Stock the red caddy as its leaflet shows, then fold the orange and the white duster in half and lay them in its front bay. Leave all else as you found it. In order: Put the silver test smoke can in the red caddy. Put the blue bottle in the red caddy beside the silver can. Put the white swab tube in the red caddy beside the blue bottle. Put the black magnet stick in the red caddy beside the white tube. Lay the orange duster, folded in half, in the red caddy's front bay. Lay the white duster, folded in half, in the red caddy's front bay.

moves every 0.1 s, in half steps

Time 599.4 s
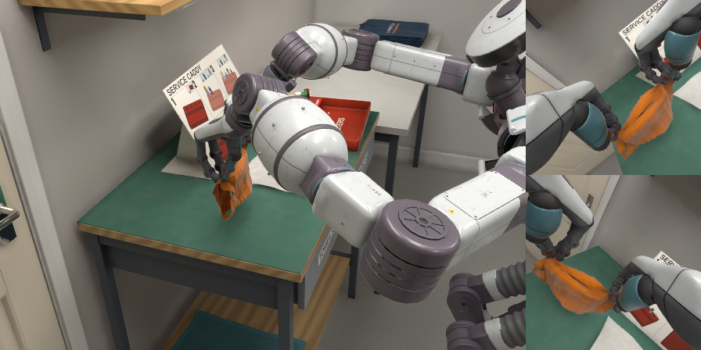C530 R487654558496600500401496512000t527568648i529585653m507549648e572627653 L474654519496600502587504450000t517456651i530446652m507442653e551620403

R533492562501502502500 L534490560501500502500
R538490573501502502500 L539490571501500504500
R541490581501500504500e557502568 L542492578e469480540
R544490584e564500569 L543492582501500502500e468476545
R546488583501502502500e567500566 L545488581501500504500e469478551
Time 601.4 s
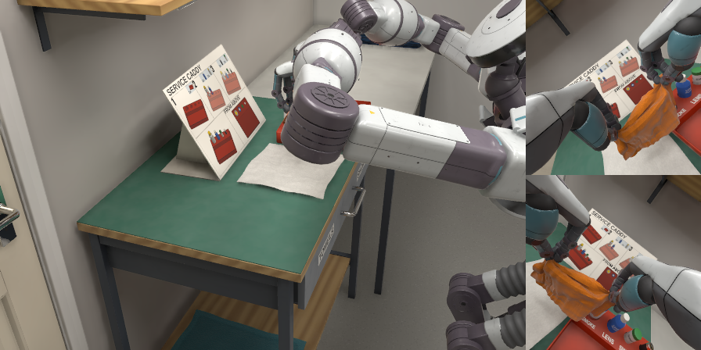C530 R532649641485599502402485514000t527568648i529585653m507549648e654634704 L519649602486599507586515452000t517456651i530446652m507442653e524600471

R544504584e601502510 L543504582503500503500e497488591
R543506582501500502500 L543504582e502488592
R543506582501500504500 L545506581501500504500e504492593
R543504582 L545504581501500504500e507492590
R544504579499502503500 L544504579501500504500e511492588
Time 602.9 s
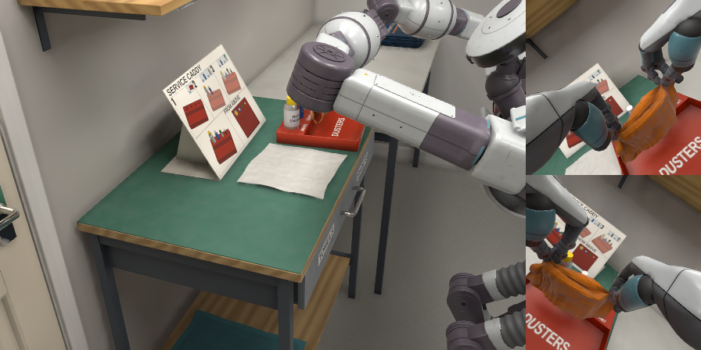C530 R553651680479598503403479516000t527568648i529585653m507549648e697634702 L540651640482598510586521453000t517456651i530446652m507442653e529596515

hold
hold
hold
hold
hold
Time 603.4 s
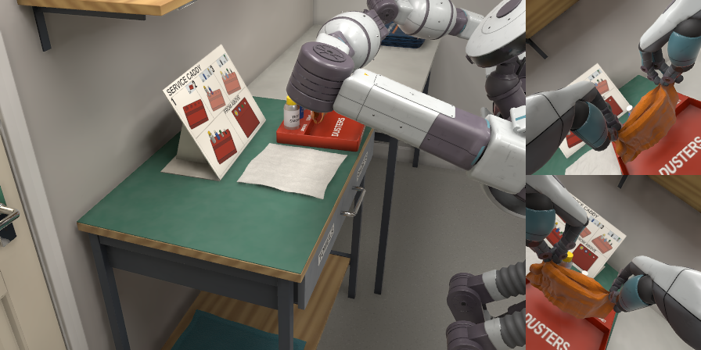C530 R553651680480598503403479516000t527568648i529585653m507549648e697634702 L540651641482598510586521453000t517456651i530446652m507442653e529596515

hold
hold
hold
hold
hold
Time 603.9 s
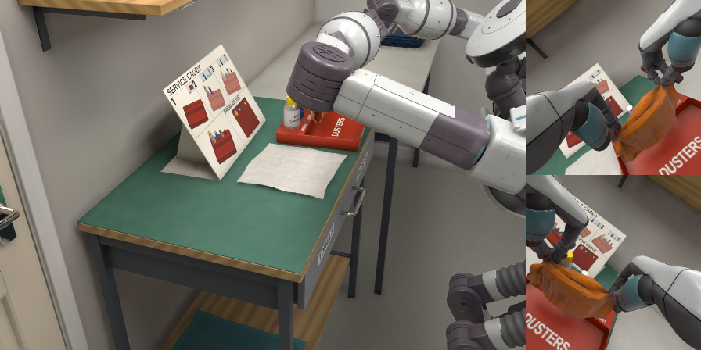C530 R553651680480598503403479516000t527568648i529585653m507549648e697634702 L540651641482598510586521453000t517456651i530446652m507442653e529596515

hold
hold
R493514503501498502500 L494514502501498502500
R487530505500496504500 L493528503501498504500
R490546506500496506500 L493546503502496506500
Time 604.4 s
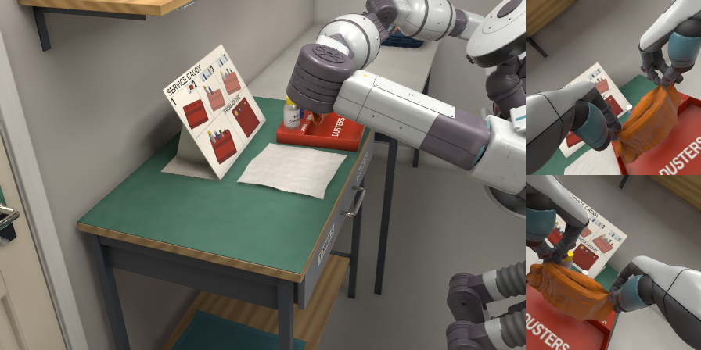C530 R552654680478598503403478514000t527568648i529585653m507549648e697634702 L539654641480598510586522454000t517457651i530446652m507442653e529598515

R495550504501498508500 L498552501503496507500e497516510
R506552500501498508500 L508554499505498507500
R516550496501498508500 L515550494505500507500
R525546492500500506500 L524546490502500506500
R530540490500500504500 L532540489501500504500e501510514
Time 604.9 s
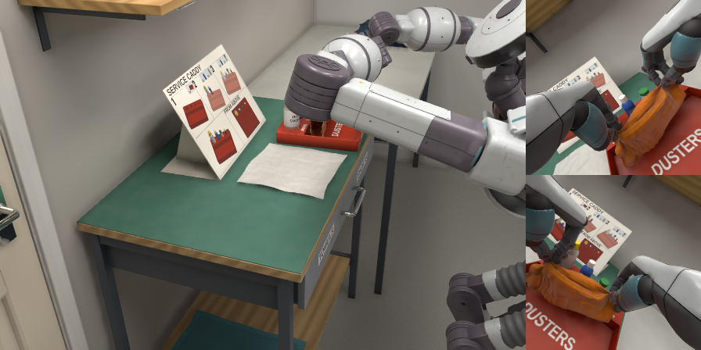C530 R553667680472596504405472513000t527568648i529585653m507549648e705634699 L541667640475596513585528456000t517457651i530446652m507442653e527604518

R537536490500500504500 L537536490501500504500
R539534491 L536534488501500504500
R539536489501500502500 L538536487501500504500
R534536489501500504500 L537536490
R534536489500500504500 L537536490501500502500e504514522
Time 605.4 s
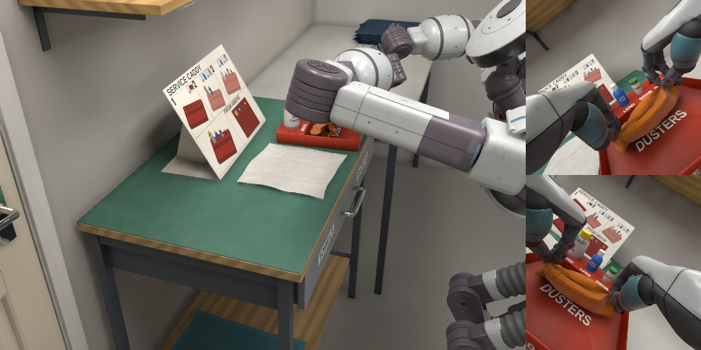C530 R563676677469595505406468512000t527568648i529585653m507549648e717631695 L551676637472595515584532456000t517457651i530446652m507443653e528607522

R537536490500500504500 L536536488501500504500e508510525
R537532490 L536534488
R536530488501500502500 L536532488500500504500
R532524489e530498484 L530524490
R527518492 L525516492
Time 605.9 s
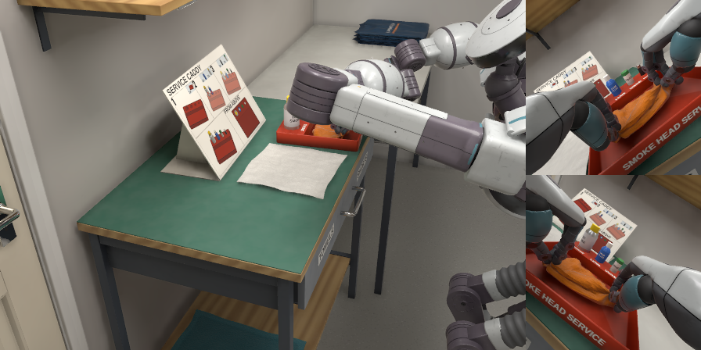C530 R572684674466594505407466512000t527568648i529585653m507549648e727629690 L560684634469594516583535457000t517457651i530446652m507443653e529611528

R516508498498500501500 L516506496
hold
hold
hold
hold
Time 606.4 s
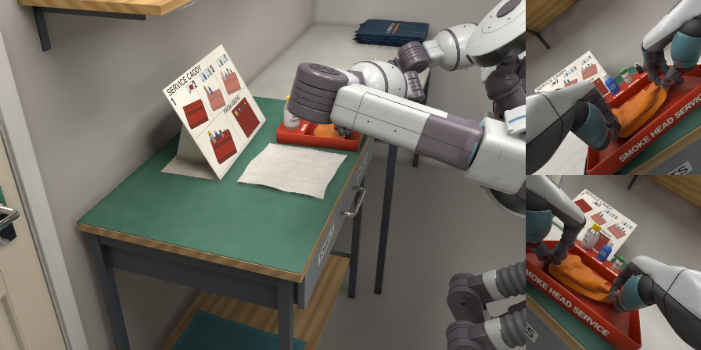C530 R574685674466594504407466512000t527568648i529585653m507549648e729629689 L562685634469594515583534457000t517457651i530446652m507443653e529611529

L500500500
R501500502
hold
hold
hold
hold
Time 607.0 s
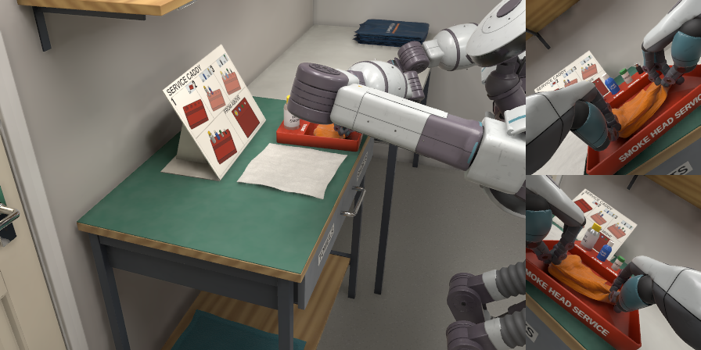C530 R574685674466594504407466512000t527568648i529585653m507549648e729629689 L562685634469594515583534457000t517457651i530446652m507443653e529611529

hold
R494498502t499517490i500482495m500501500 L494498502t508471489i499514493m500507496
R489492504t497498498i500487498m499511503 L490494502t506486496i500498499m499495499
R491480504501500497500t495475504i501493500m499524506 L492480501499500496500t505502501i500481503m500485501
R496464501500500494500t495468505i501496501m499527506 L496464501498500494500t504508502i500475504m500480502e498480484
R500444500498500490500t496469504 L500442500496500491500t505512503i500477502m500481502e502470482
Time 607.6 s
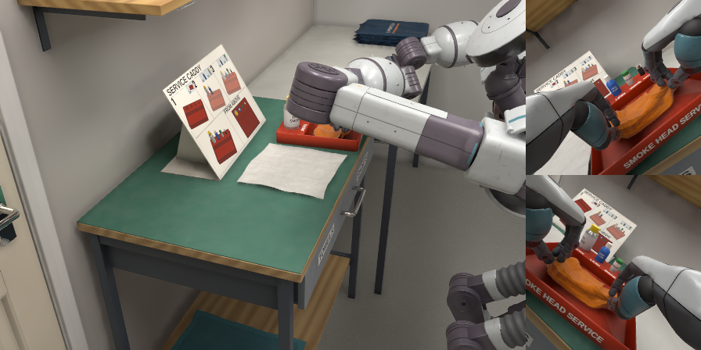C530 R572683675467594504406467512000t524555650i530579653m507566652e727629690 L560682634471595515584533456001t520455651i530435654m506433653e529609527

R497426499499500486500t498486502m499510501 L500426500495500487500t501508501i500488500m500490501e500462474
R496414500499500481500t500497500 L496414500492500484500i500497499e502460473
R490414496498500479500 L488414498490500480500t499500500e501464470
R479430478496502480500m500501500 L476428482491500482500
R464450458498502484500 L462450459492502486500
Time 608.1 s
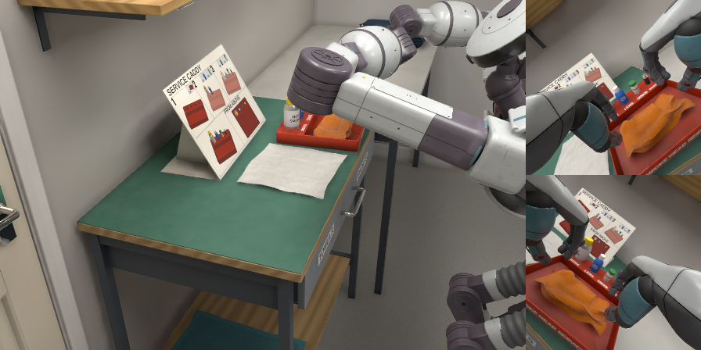C530 R571661673483598502402483513025t522535653i530581655m505580655e716631695 L559661633485599507588517455026t521465653i530419654m506419655e529600519

R448476434499504487500 L446478433494504490500
R438496419501504491500 L433498419497502493500e473514393
R435508412500504494500 L429508412498502494500e478512384
R437508411500506496500 L431508411496502495500e481518383
R439506412500506496500 L431506411496502495500e488520382
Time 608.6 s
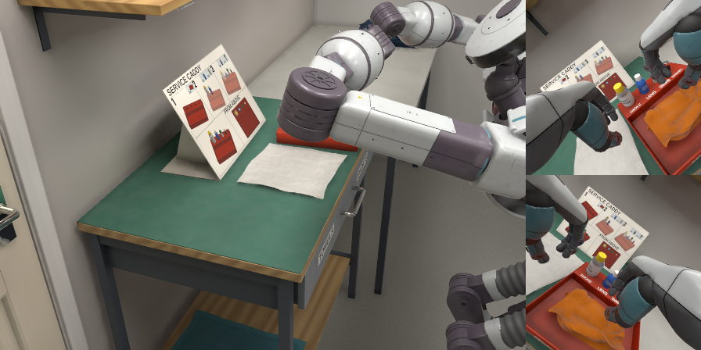C530 R556660653491600502402490517025t522535653i530581655m506581655e685636704 L543659612491600504587510452026t521465654i529419654m506419655e523603492

R437506411500504496500 L431506411496502495500e494518382
R435508412500504494500 L431506411497504497500e500518382
R437508411500504494500 L430508409497504497500e506524384
R438506413500504496500 L430508409496502495500e511524386
R438506413500504496500e364502472 L431508413498502494500e516524395
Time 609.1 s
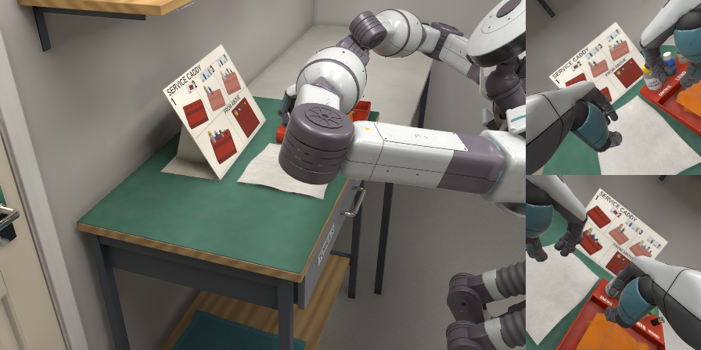C530 R540661630495600502402495521025t522535653i530581655m506581655e648640703 L524661589495600501586505449026t521465654i529419654m506419655e523609461

R441506416500504496500e370498465 L435506416498502494500e517524403
R444506423500504496500e384498462 L439506421497502497500e522520414
R457504440500504496500 L452504439497502497500
R472504462 L469502461
R487500484 L486500482
